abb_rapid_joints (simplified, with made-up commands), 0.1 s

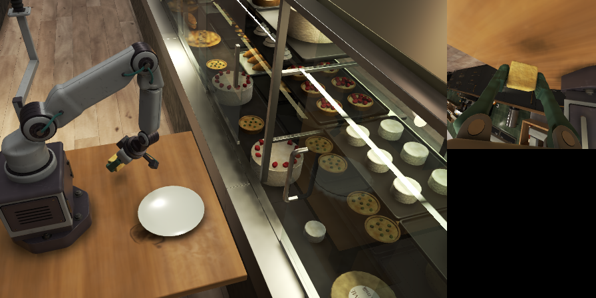R joints -7 62 127 -119 -37 -11, 210 144 765, -47 48 -74, -71 -71 -1, 44. Camera 245 -871 1632, 24 73 -64, 96 -29 2
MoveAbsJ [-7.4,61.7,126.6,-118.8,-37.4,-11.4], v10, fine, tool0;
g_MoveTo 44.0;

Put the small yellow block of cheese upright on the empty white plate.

MoveAbsJ [-6.8,61.6,126.9,-118.1,-37.4,-11.7], v30, fine, tool0;
g_MoveTo 42.0;
